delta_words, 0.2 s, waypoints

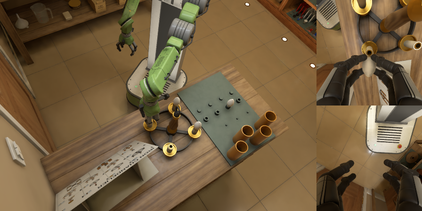R -106 1327 1140, 0 100 0, 92 0 -39, 70, tips 18 -43 147, 18 43 147, -18 43 147, -18 -43 147. L 40 1026 498, 0 100 0, 46 0 -89, 8, tips 19 11 146, 18 -13 146, -18 -14 147, -18 14 146. Base. Camera 2029, 7 88 48, 100 -8 0

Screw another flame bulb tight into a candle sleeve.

R near 1 open 1t500500500i500500500m500500500r500500500 L right 3 down 2 tipaway 0 close 8t500494498i500507498m500510496r500491497 B500500500
